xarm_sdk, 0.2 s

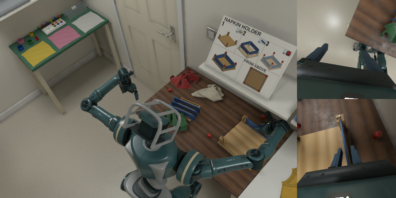R 585 -376 823, 15 60 -79, 97 -25 0, 26. L 310 420 959, 0 1 -100, 0 -100 -1, 110. Base. Camera -430 -529 2369, 43 45 -78, 59 -80 -14
right.set_servo_cartesian([585.3, -376.2, 822.9, -179.9, -38.2, 75.6])
right.set_gripper_position(202)
left.set_servo_cartesian([310.2, 420.4, 958.6, -179.7, 0.1, 0.0])
left.set_gripper_position(850)
base.move(0.0, 0.0, 0.0)

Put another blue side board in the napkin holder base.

right.set_servo_cartesian([584.8, -375.3, 840.9, -179.9, -38.2, 75.6])
